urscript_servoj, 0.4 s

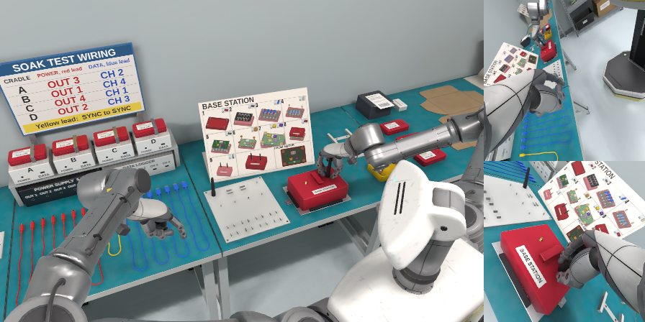R joints 81 90 -101 129 48 -38 62, 580 -339 80, -1 -2 -100, 96 28 -1, 16, tips 16 33 134, 26 66 135, 6 66 135, -11 46 62. L joints 115 91 -104 117 134 -63 -49, 512 321 231, 0 14 -99, -6 99 14, 0, tips 27 -85 102, 31 -119 131, 6 -44 70, -11 -41 63. Torso joints 623. Base. Camera -112 455 998, 65 -40 -65, -54 -84 -1
servoj([1.4151, 1.5748, -1.7634, 2.2491, 0.8453, -0.6708, 1.0897]) # right
rq_move(214) # right
set_thumb([0.016, 0.033, 0.134]) # right
set_index([0.026, 0.066, 0.135]) # right
set_middle([0.006, 0.066, 0.135]) # right
set_ring([-0.011, 0.046, 0.062]) # right
servoj([2.0026, 1.5874, -1.8084, 2.0457, 2.3422, -1.1075, -0.8611]) # left
rq_move(255) # left
set_thumb([0.027, -0.085, 0.102]) # left
set_index([0.031, -0.119, 0.131]) # left
set_middle([0.006, -0.044, 0.070]) # left
set_ring([-0.011, -0.041, 0.063]) # left
set_torso([0.623])
set_base([0.000, 0.000, 0.0000])

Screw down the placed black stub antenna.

servoj([1.6204, 1.5542, -1.8970, 2.1086, 1.6714, -0.4539, -0.0318]) # right
rq_move(215) # right
set_thumb([0.016, 0.034, 0.134]) # right
set_index([0.026, 0.067, 0.135]) # right
set_middle([0.007, 0.067, 0.136]) # right
set_ring([-0.011, 0.044, 0.069]) # right
set_thumb([0.027, -0.085, 0.103]) # left
set_middle([0.006, -0.043, 0.070]) # left
set_ring([-0.010, -0.040, 0.064]) # left
set_base([0.000, 0.000, -0.0001])
